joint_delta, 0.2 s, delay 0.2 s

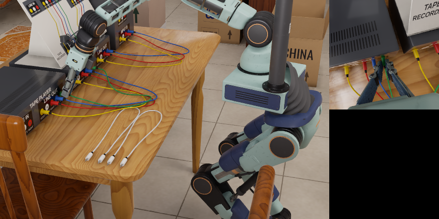R joints -7 64 69 80 -85 67 73, 570 426 811, 42 9 -90, 23 -97 0, 12. Torso joints 214. Base. Camera -494 1634 1571, 43 -77 -47, -88 -48 -1

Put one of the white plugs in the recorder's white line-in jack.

R501496501506502501504510 B500500500
